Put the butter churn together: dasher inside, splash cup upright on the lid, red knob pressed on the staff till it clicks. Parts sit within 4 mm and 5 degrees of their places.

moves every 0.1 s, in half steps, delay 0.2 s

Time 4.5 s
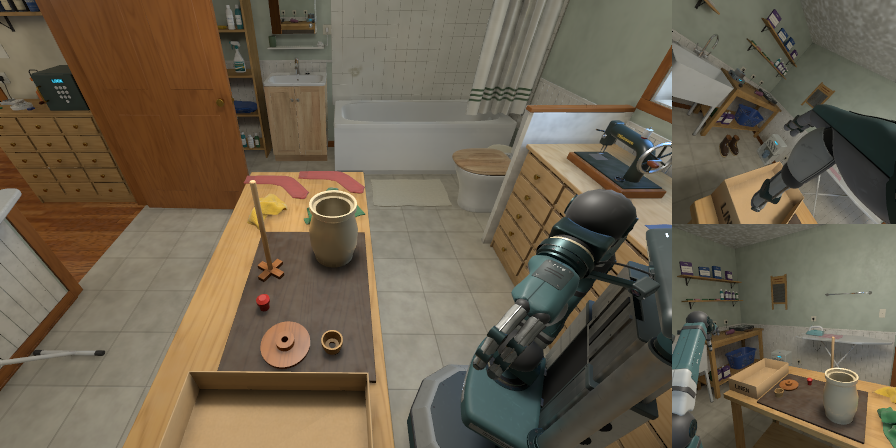C537 R557597306464588468429452449096t515488623i521606624m504606625e645626380

hold
R500498500
R500492500e500492500
R500484500e501482502
R500474500e501474502
R500468500e500468500
R500460500e500462500
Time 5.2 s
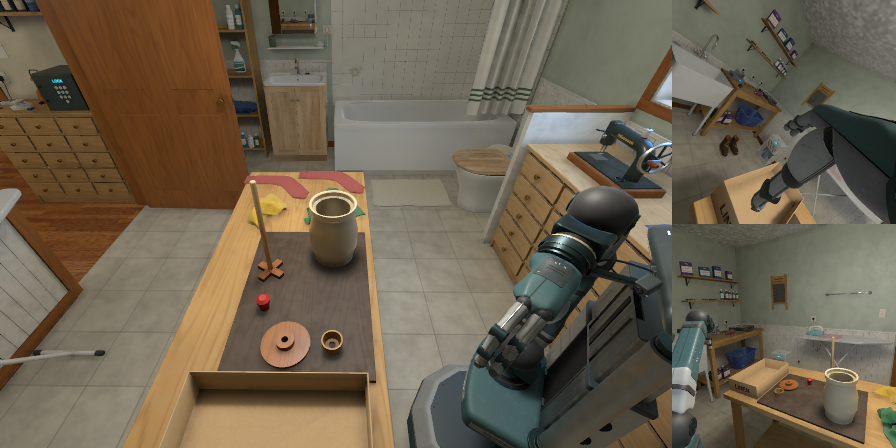C537 R557595306464588468429452449096t515488623i521606624m504606625e645624380

R500454500e499458498
R500448500e494456494
R500450500e495458496
R500458500e500458500
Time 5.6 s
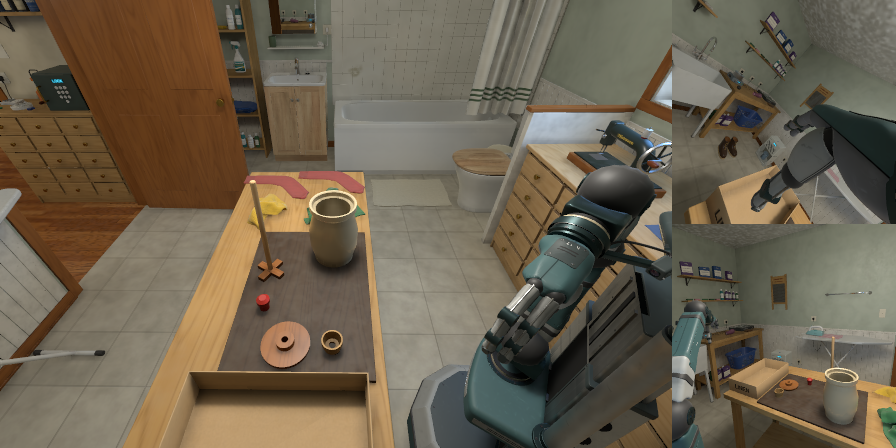C537 R557586306464588468429452449096t515488623i521606624m504606625e644616380

R501462502e503460501
R501460502e500460500
R500460500e500460500
R500460500e500458500
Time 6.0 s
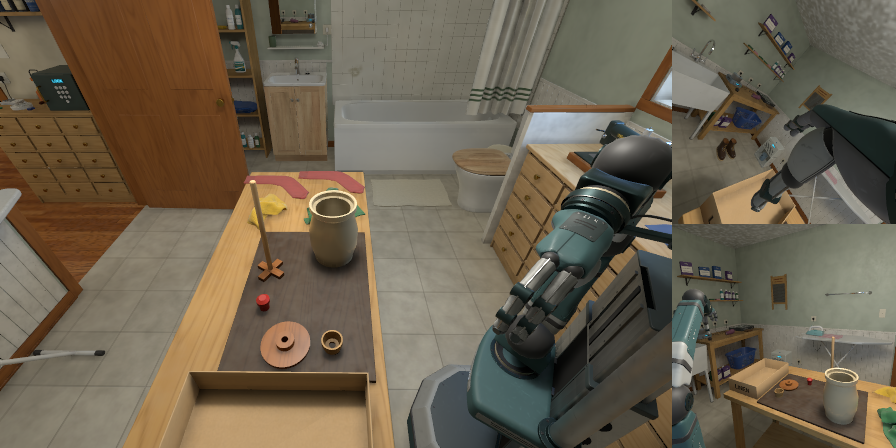C537 R557576306464588468429452449096t515488623i521606624m504606625e644607379

R500458500e500458500
R500458500e500458500
R500458500e500458500
R500460500e501458502
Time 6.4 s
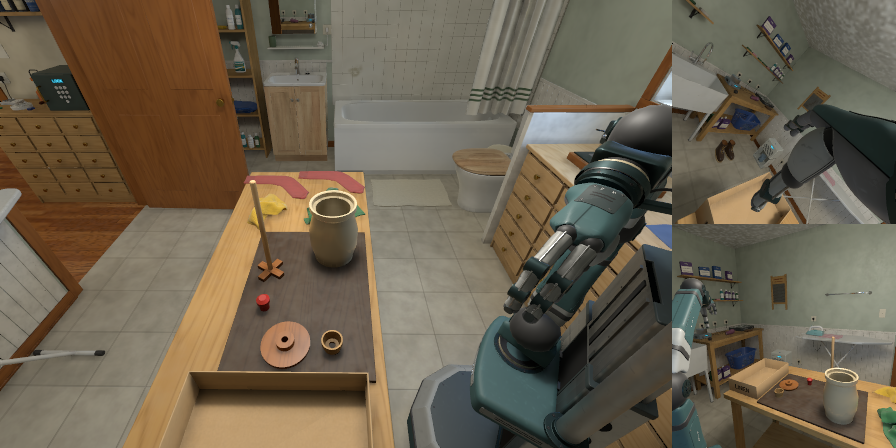C537 R557567306464588468429452449096t515488623i521606624m504606625e644598379

R500458500e500458500
R500460500e500460500
R500462500e501460502
R500458500e500460500
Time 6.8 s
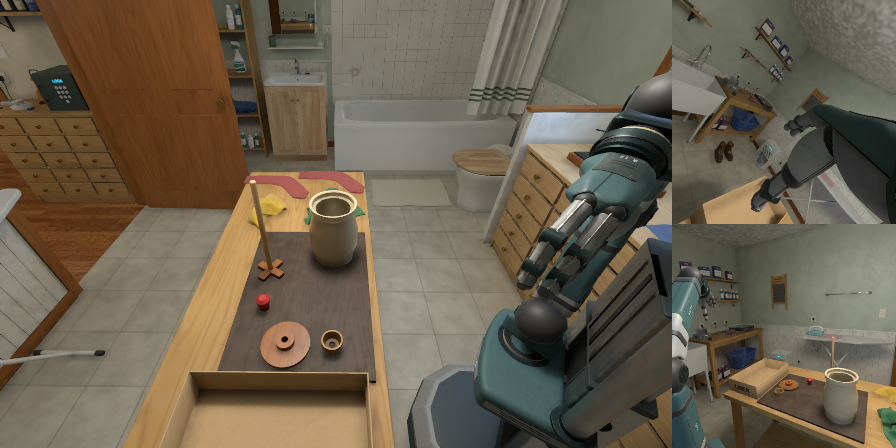C537 R557558306464588468429452449096t515488623i521606624m504606625e644588379

R500458500e500460500
R500460500e500460500
R501462502e503460501
R501462502e501460502
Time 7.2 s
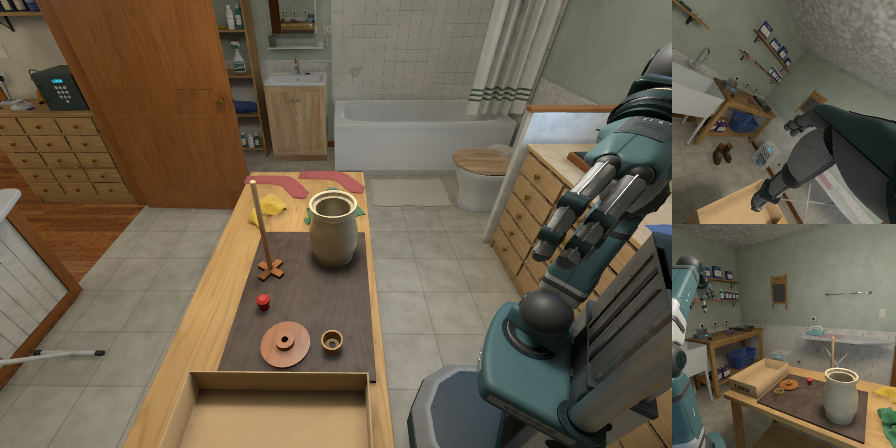C537 R557549306464588468429452449096t515488623i521606624m504606625e644579379

R500460500e500460500
R500460500e500460500
R500460500e500460500
R500460500e500460500
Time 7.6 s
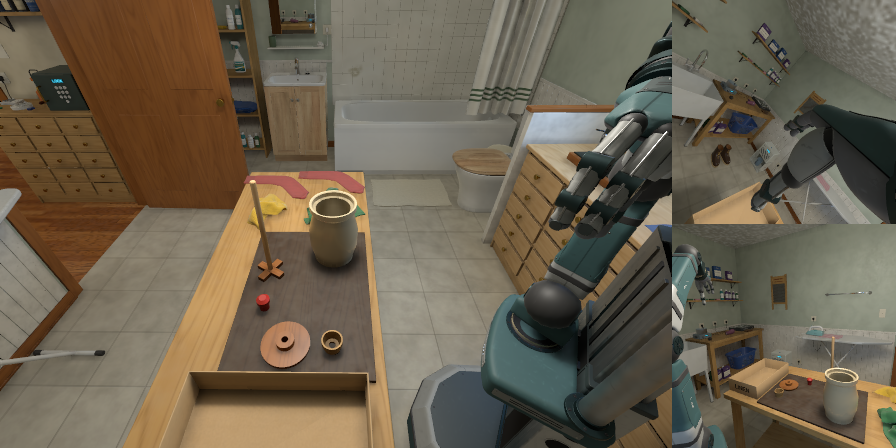C537 R557539306464588468429452449096t515488623i521606624m504606625e644568379

R500460500e500460500
R500460500e500460500
R500460500e500460500
R500464500e503460501
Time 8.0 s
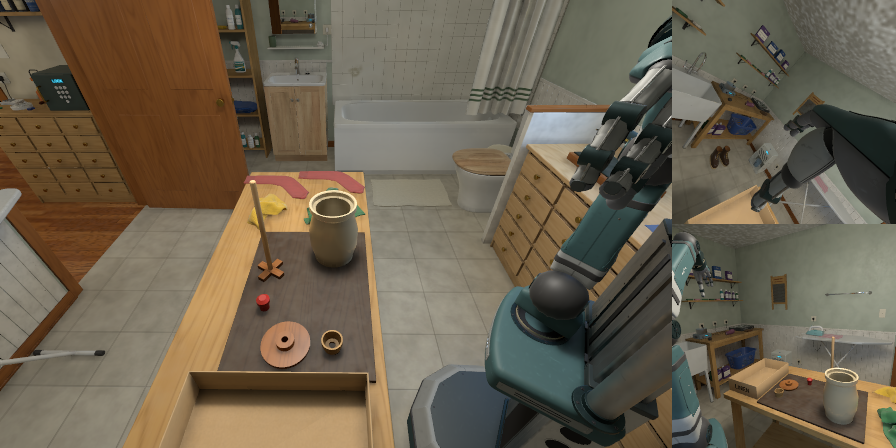C537 R557531306464588468429452449096t515488623i521606624m504606625e644562379

R500470500e506462506
R500476500e506468506
R500484500e504482502
hold
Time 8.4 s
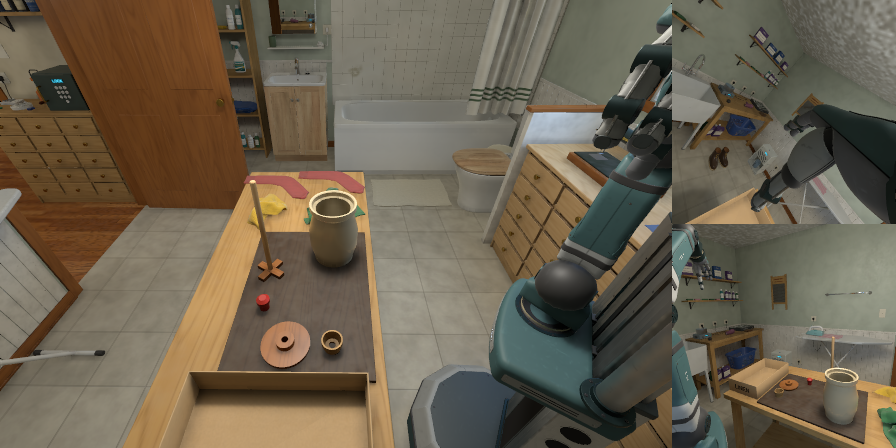C537 R557524306464588468429452449096t515488623i521606624m504606625e644553380

hold
R501498502
hold
hold
R493502504500502500500t500505501i500495501m500494500
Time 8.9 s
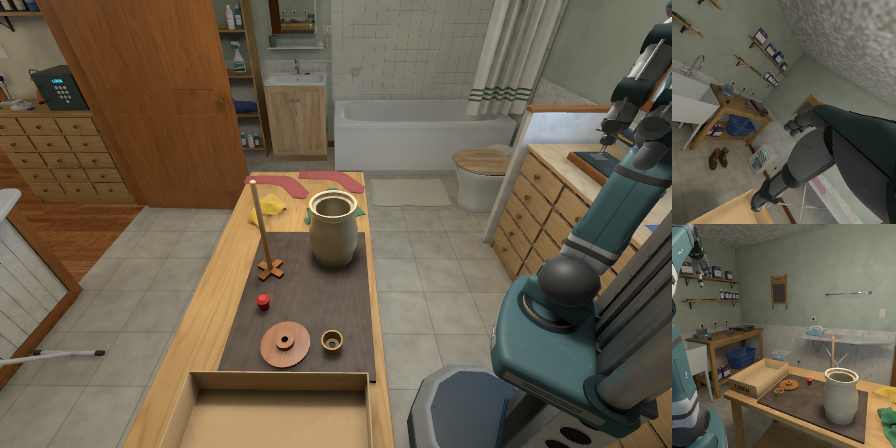C537 R557522306464588468429452449096t515488623i521606624m504606625e645551380

R482506512499506498500t500512501i500488501m500488500
R461516528498516497500i500486501m500488500
R442526543495522496500t500513500i500489500m500488500
R428536555494528494500t500512500i500489500m500488500
R425542564493532493500t500513500i500489500m500488500
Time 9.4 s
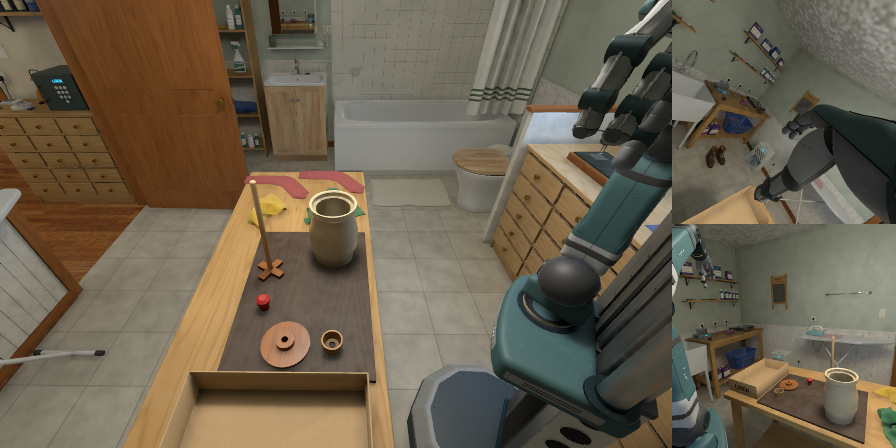C537 R553524309463588470425453453082t515498624i521594626m504596625e645551379

R425546571491532494500t500513500i500489500m500488500
R427550575491532494500t500512500i500489500m500488500
R432554579489532495500t500502500i500498500m500499500
R436556578489532495500t501513498i500491498m500495499
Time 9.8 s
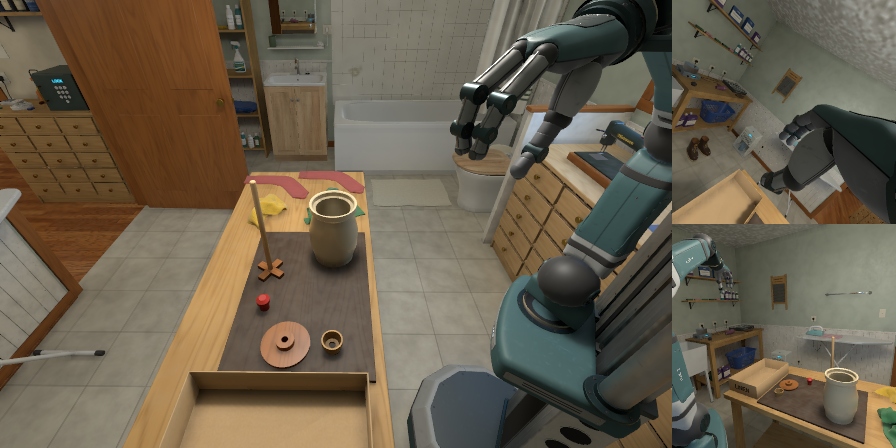C537 R537533321462588473415455474054t515512624i521581626m504582625e647551377

R438556580488532493500t500502500i500496500m500496500
R440558580488530493500t500503500m500495500
R441562582488530496500t500506500i500496500m500497500
R444562582485530496500t501520495i500487497m500494498
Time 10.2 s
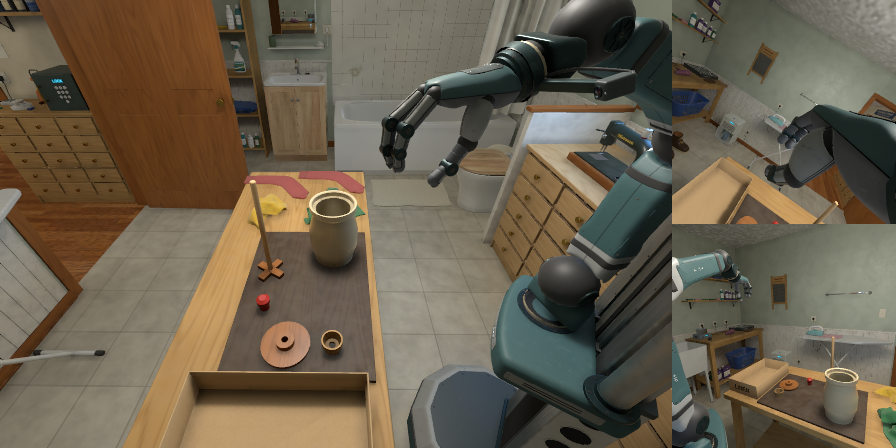C537 R523545337460588474409458499035t516523624i521572625m504575625e647551374

R447562583485530496500t500499500i500501500m500499500
R447562583485530496500m500501501
R450564584485528496500m500503501
R451566585484528498500
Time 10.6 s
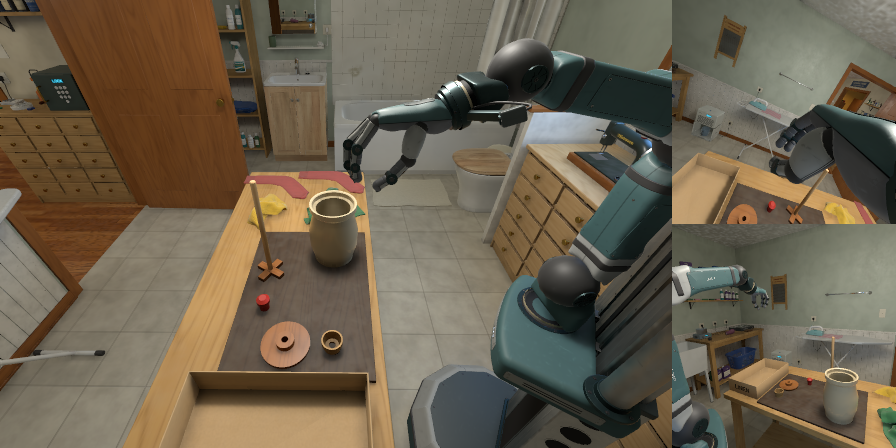C537 R511558353458587474410463523018t516534622i521564624m504570624e644550371

R453566584484528498500
R453566584484528498500
R453564584484526498500
R453564584483526499500
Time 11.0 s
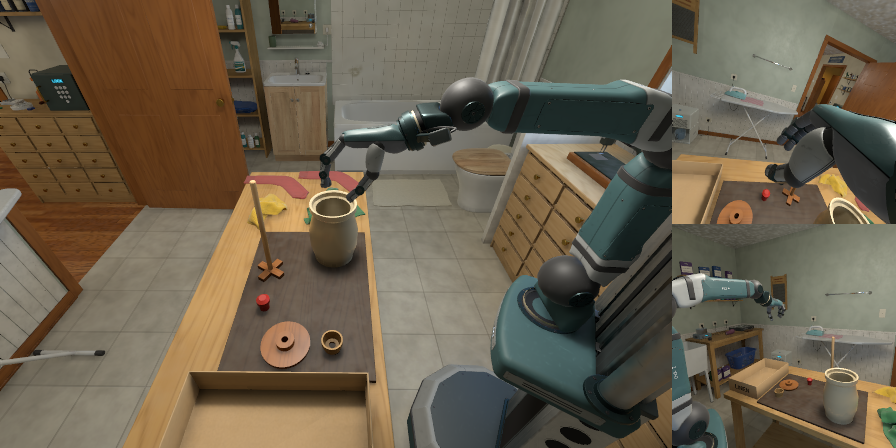C537 R500572370454584472416469545035t515522624i521572625m504572625e637549369

R453564584484526501500
R453564581486524500500
R453564581486522500500
R451564582486522500500
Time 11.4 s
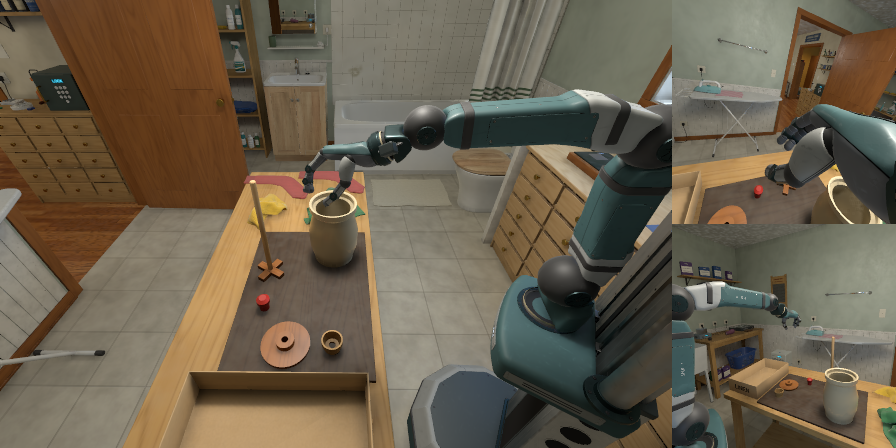C537 R490586387449581471427477564035t515522624i521572625m504572625e626549371

R450562584485522503500
R450562581485522503500
R452562580487520502500
R450562581489518502500
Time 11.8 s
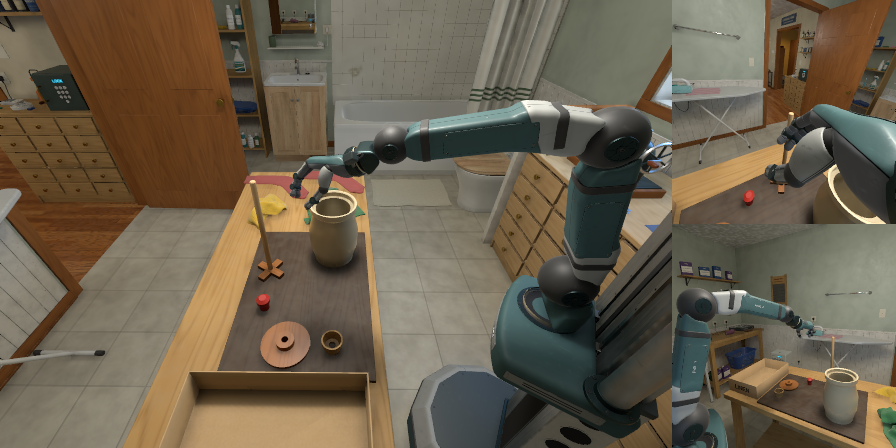C537 R479599404445578470438485577035t515522624i521572625m504572625e612552375

R453562581489518502500
R452562580489518502500
R452562580489516502500
R454562579492516503500
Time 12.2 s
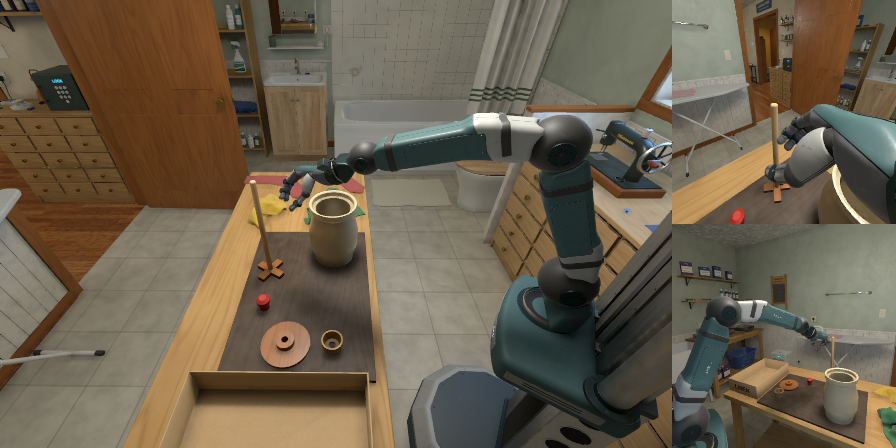C537 R467613420440575471450493586035t515522624i521572625m504572625e596558383

R459558573493512504500
R464548562495510503500
R475532543497508502500
R488518525498504501500
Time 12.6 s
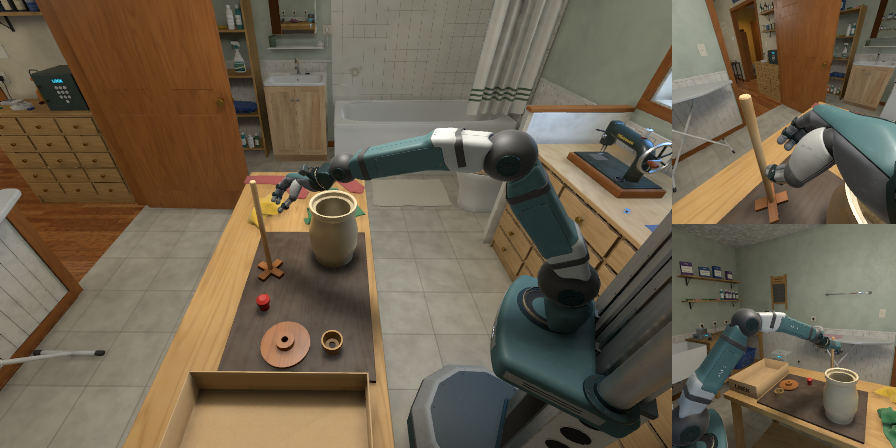C537 R456628438435571473461499592035t515522624i521572625m504572625e580571393

hold
hold
hold
R501500502
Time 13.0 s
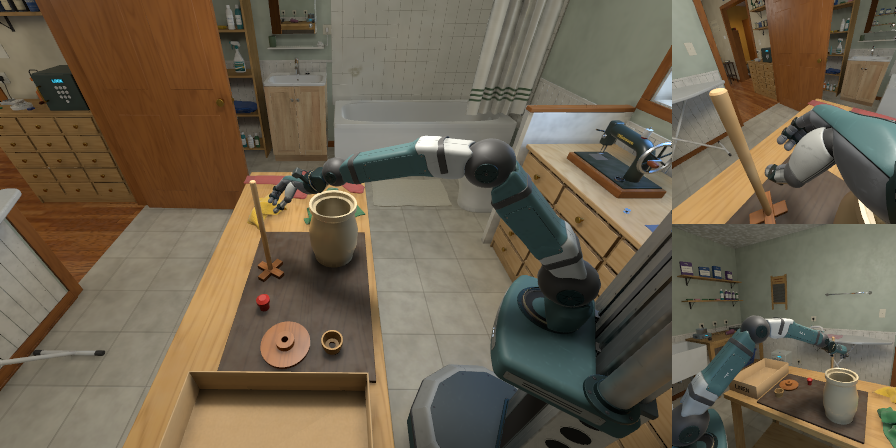C537 R453631443434571474463500593035t515522624i521572625m504572625e578573395

hold
hold
hold
R506496494
R512492490
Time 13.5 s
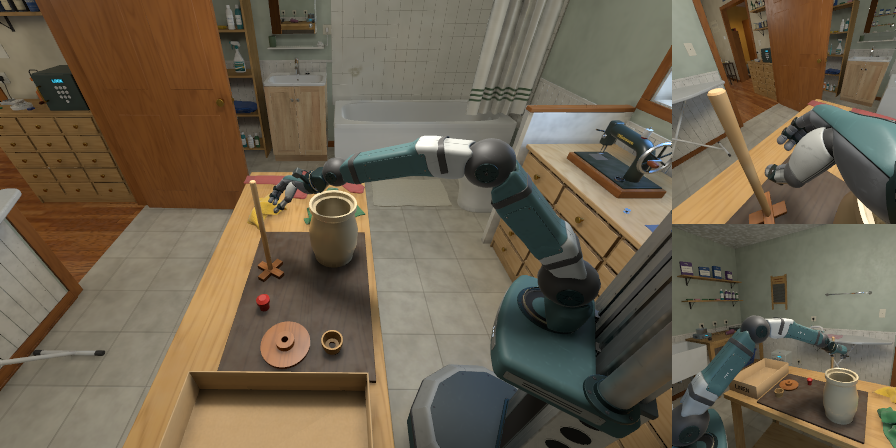C537 R453631443434571474463500593035t515522624i521572625m504572625e578573395

R514490486
R513492487
R507494493
hold
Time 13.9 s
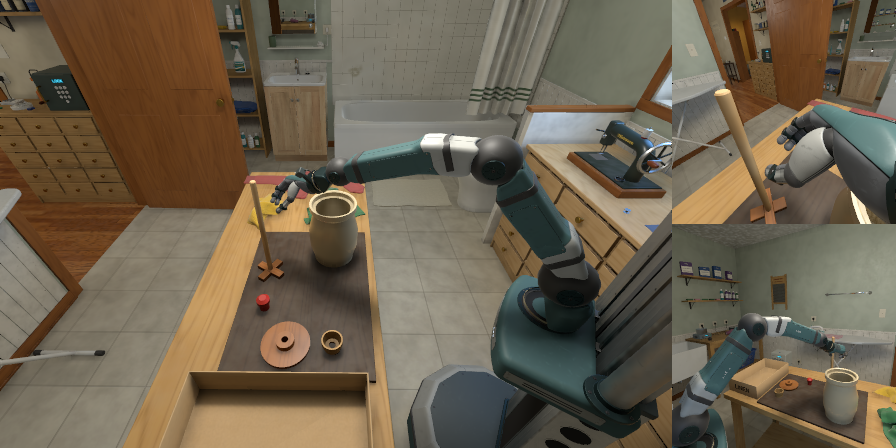C537 R456630441434570473463500593035t515522624i521572625m504572625e580571394

hold
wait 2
R495500496500498500500
R488502493
R472504487502496499500
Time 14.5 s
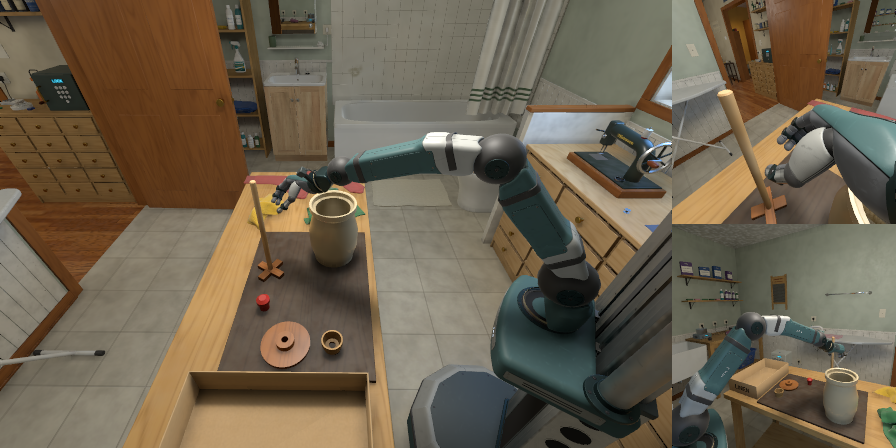C537 R456629440434571473462500593035t515522624i521572625m504572625e581570393

R461508480502494499500
R457508478500494500500
R460506479500496500500
R471504485500496500500
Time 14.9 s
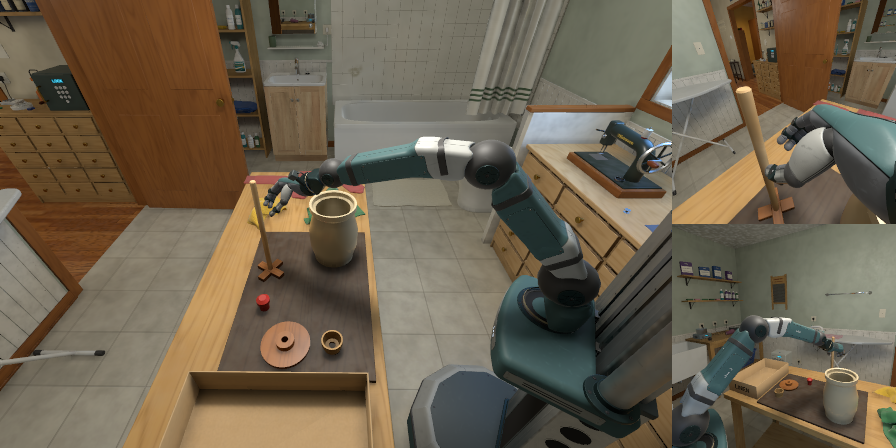C537 R450630437436571471459500591035t515522624i521572625m504572625e577573393

R483502492
R493500497
hold
hold
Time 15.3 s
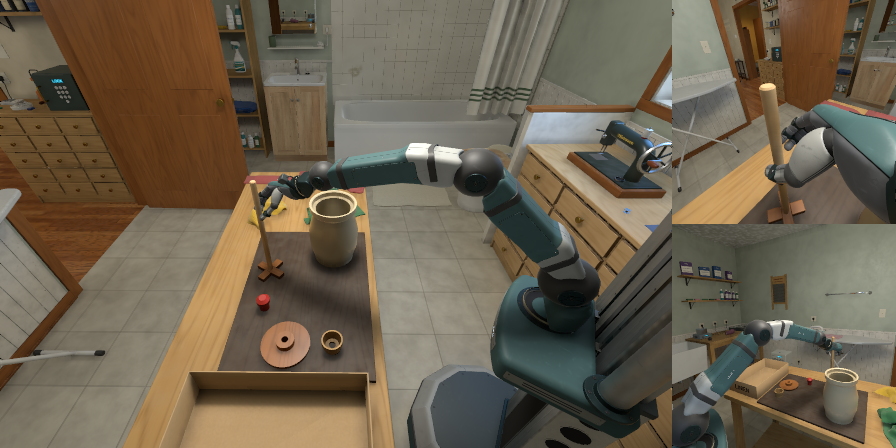C537 R444631434437571470457500590035t515522624i521572625m504572625e573577393

hold
R500500500
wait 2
Rt500505501i501496501m499496501
Rt500506501
Rt500506501m500496501
Rt500508500i500496500m500495500
Rt501509499i500495500m500494499
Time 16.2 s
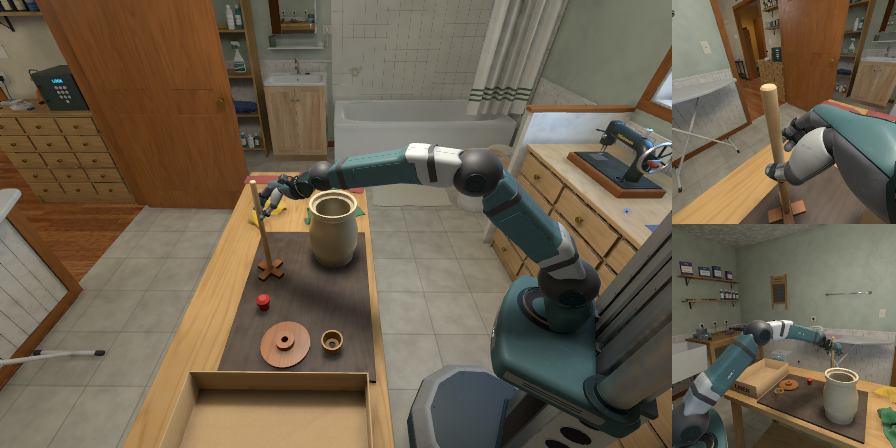C537 R444631434436571470457500590030t515525625i522570626m503570626e572578393

Rt501510499i500495500m500494499
Rt501510499i500494500m500494499
Rt501509499i500493499m501494499
Rt501512497i499492498m501494498
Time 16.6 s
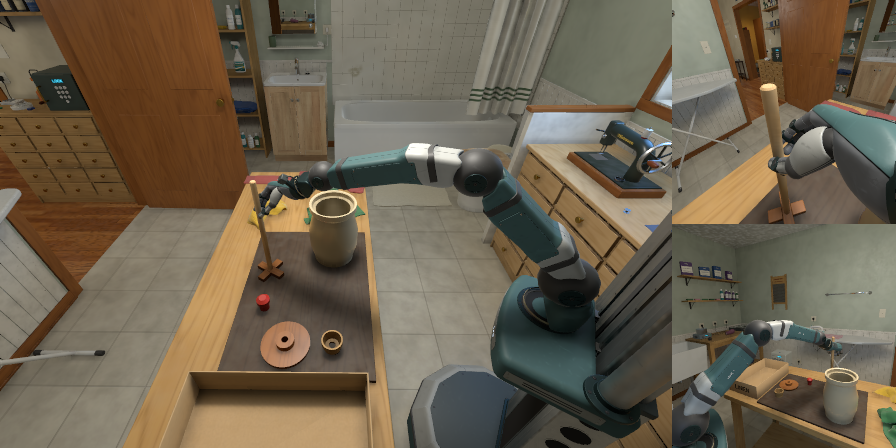C537 R444631434436571470457500590015t516534625i522565626m503564626e572578393

Rt501513497m501494498
Rt500513496
Rt499513496
Rt498514496
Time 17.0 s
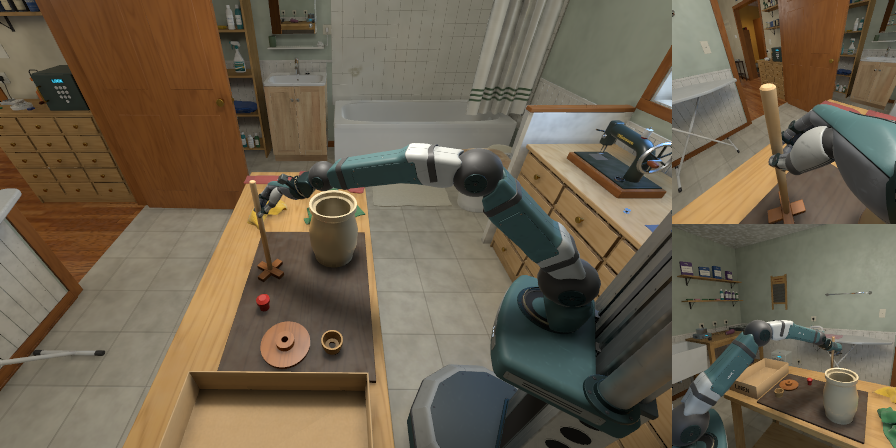C537 R444631434436571470457500590010t516537625i522563627m504561626e573578393

R500494500
R500486500
R503464501
R507440503
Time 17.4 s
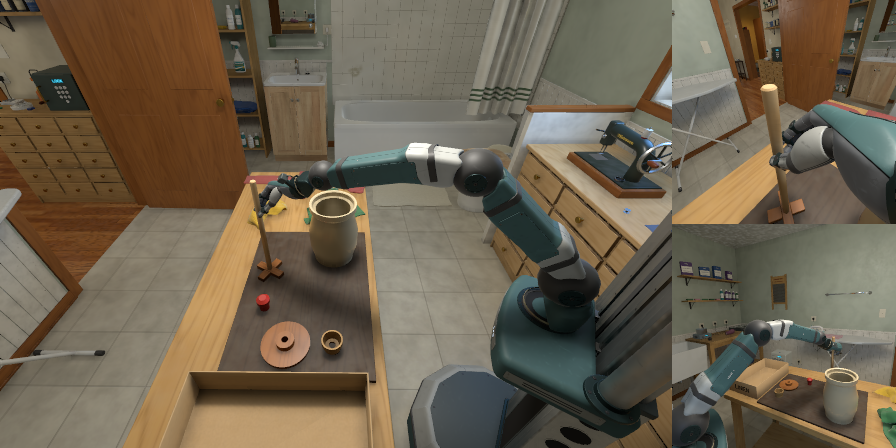C537 R444630434437571470457500590010t515537625i522563627m504562626e573577393

R514416507499502498500
R522404512501502497500
R528396513501502497500
R531394511501502497500
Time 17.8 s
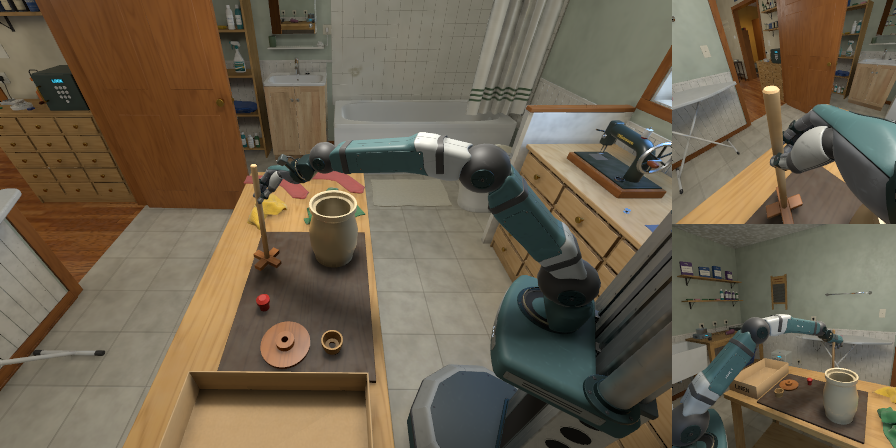C537 R446616435437572470458500591010t514538625i522563627m504562626e575575393

R533396514501502497500
R537398516501504497500
R541400518501504497500
R545402521501504497500
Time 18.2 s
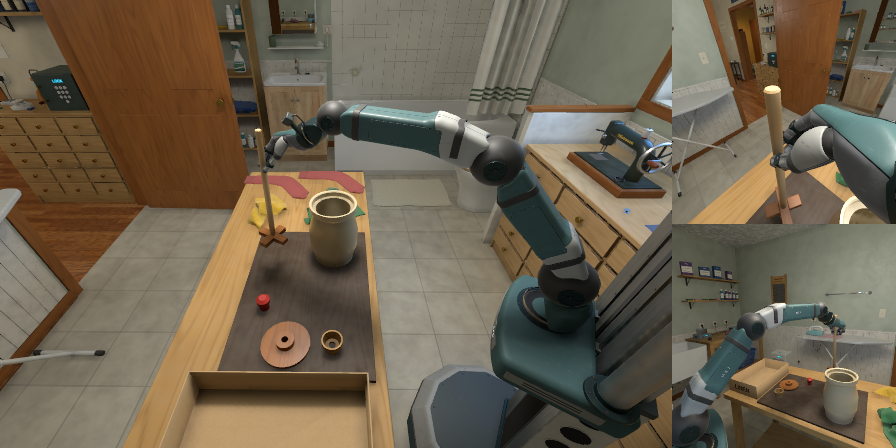C537 R453593438438573472460501591010t514538625i522563627m504562626e580570392

R556414527501506497500
R568428534501508497500
R582448537499510498500
R591468540499512498500
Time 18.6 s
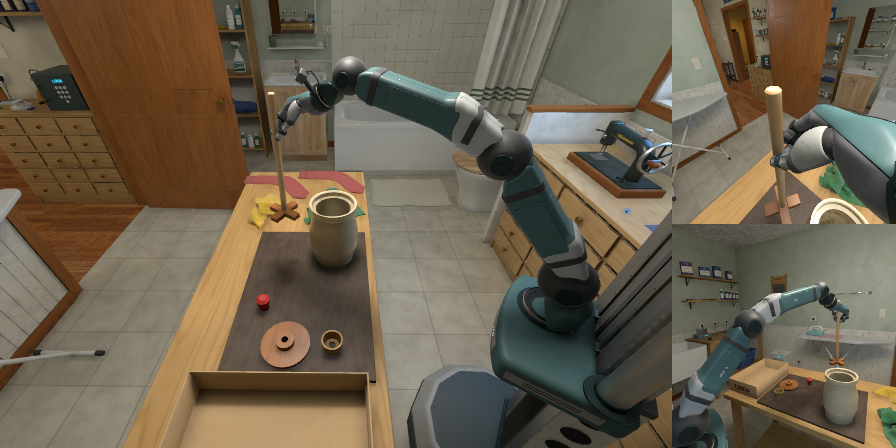C537 R464574444438574475464501593010t514538625i522563627m504562626e584568393

R597488541499514496500
R594504541499512496500
R581512535501512497500
R563512526502510499500
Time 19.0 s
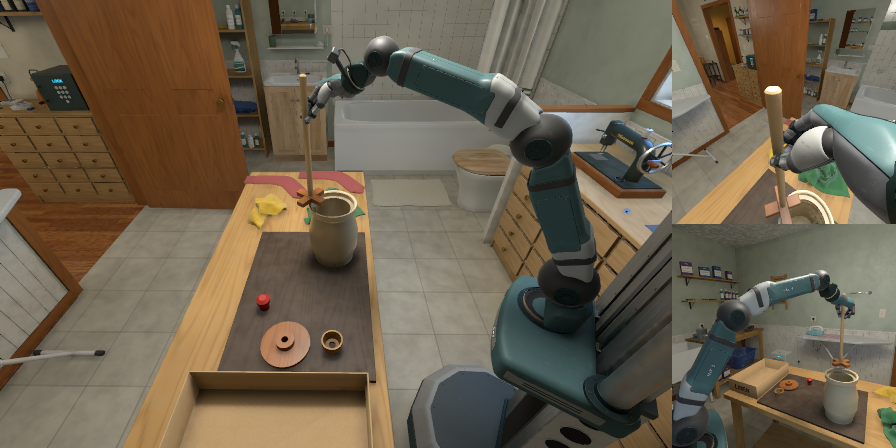C537 R484568452437575480473502596010t514538625i522563627m504562626e597560391

R541508518
R522504512499504498500
R509502506
hold
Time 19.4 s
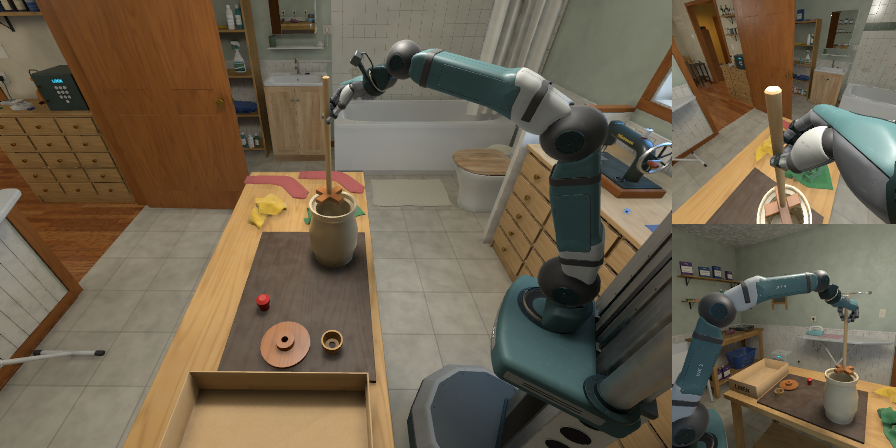C537 R496571457437576484478502598010t514538625i522563627m504562626e607555387

hold
hold
hold
R502502496
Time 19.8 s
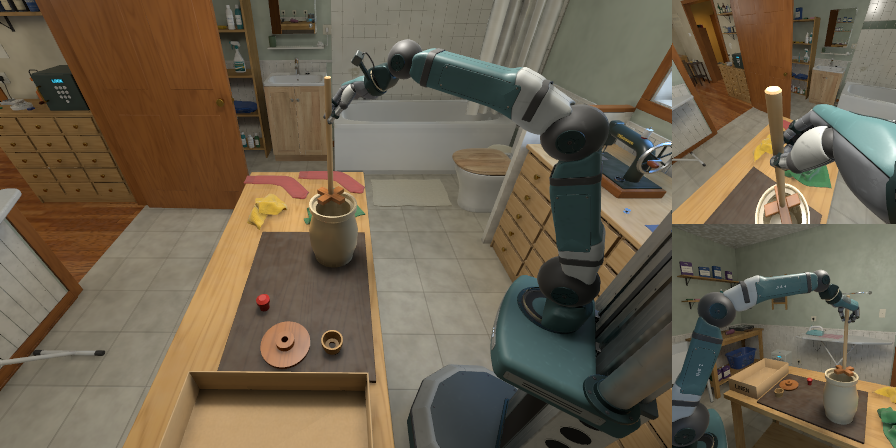C537 R496571458437576484479503598010t514538625i522563627m504562626e608554387

R503508491500498500500
R506522487
R506536487
R503548491
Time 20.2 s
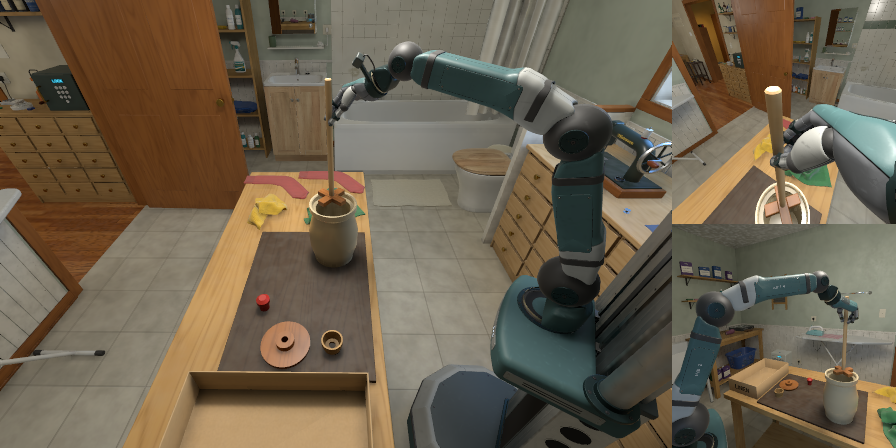C537 R497572456437576484478503598010t514538625i522563627m504562626e608554387

R501554497
R500558500
R501562502
R501574502
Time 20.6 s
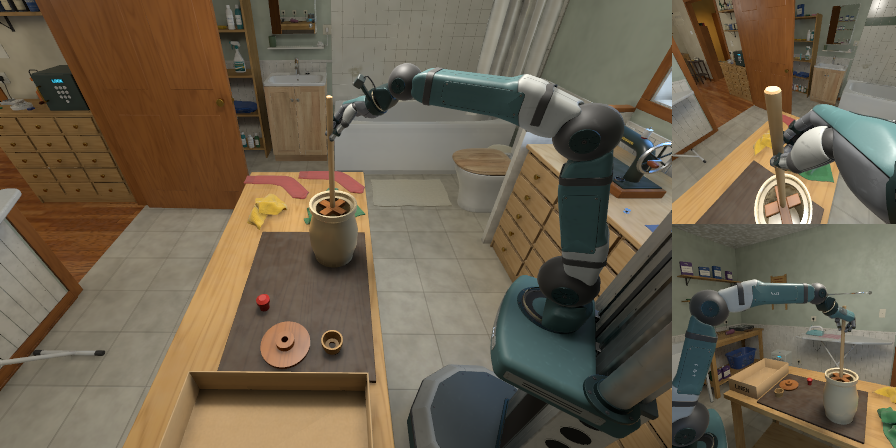C537 R497583455437576484478503598010t514538625i522563627m504562626e611553384

R501584502
R501592502
R502594499
R500590500
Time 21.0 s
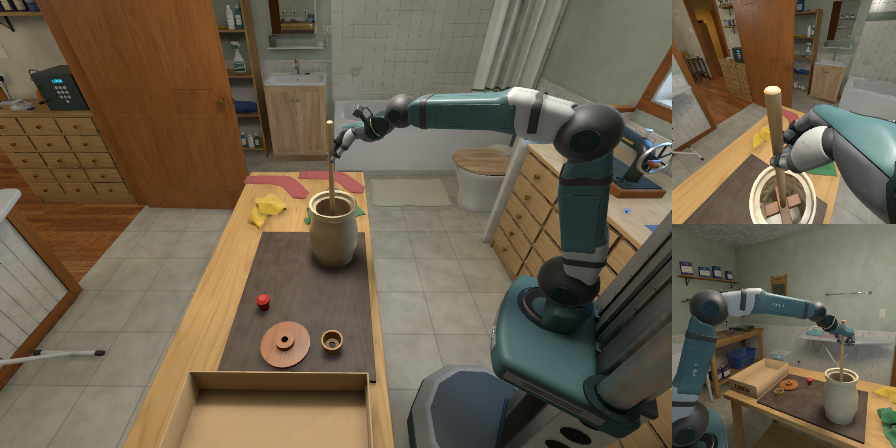C537 R497603455437576484478503598010t514538625i522563627m504562626e611553385

R501582502
R501566502
R503550501
R502530499
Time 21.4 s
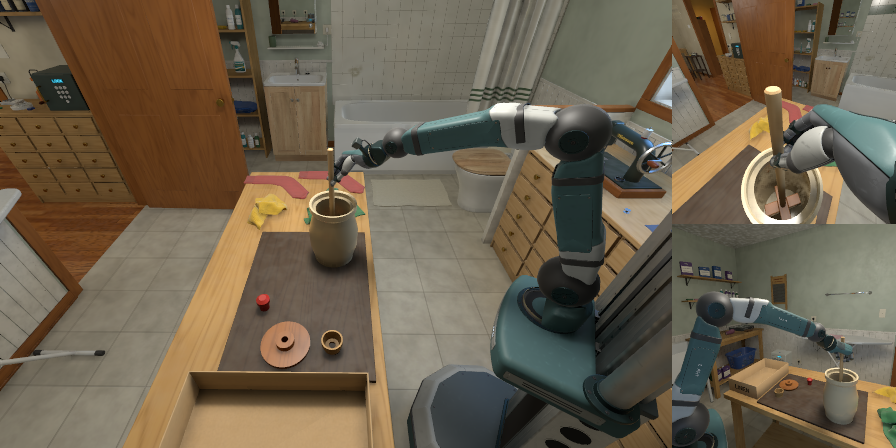C537 R497619455437576484478503598010t514538625i522563627m504562626e608554386

R501516502
R501506502
hold
hold
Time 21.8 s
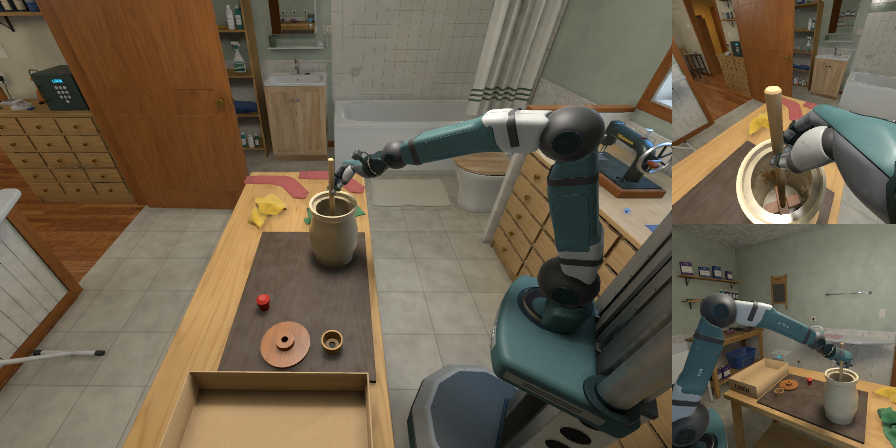C537 R497625455437576484478503598010t514538625i522563627m504562626e606555388

hold
R500506500
R501512497
R501514497
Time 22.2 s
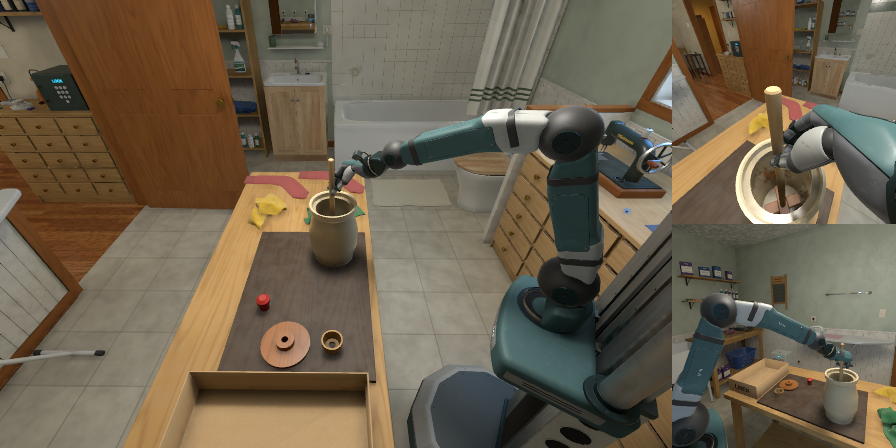C537 R498625455437576484478503598010t514538625i522563627m504562626e606555388

R502510499
hold
hold
R500500500
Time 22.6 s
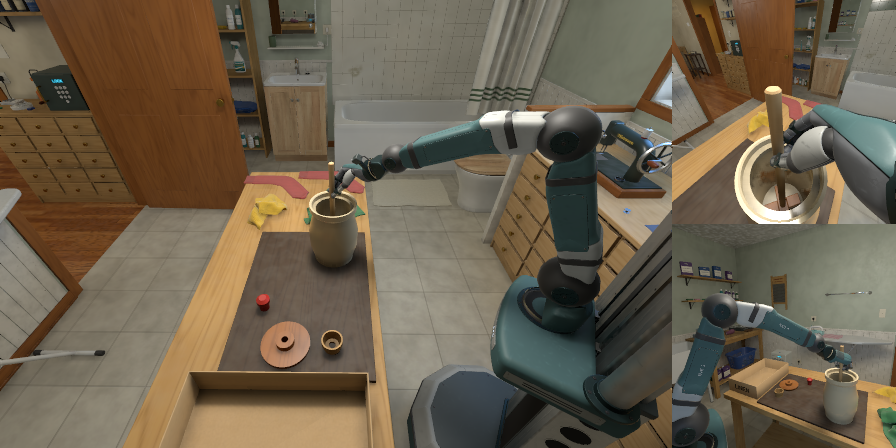C537 R498628455437576484478503598010t514538625i522563627m504562626e606555388

hold
Rt499504498i500495498m500495498
Rt500501499i500498499m500498499
Rt500499500i500501500m500501500
Rt500498500i500504500m500504500
Rt500496500i500506500m500506500
Rt500482499i499515499m500513499
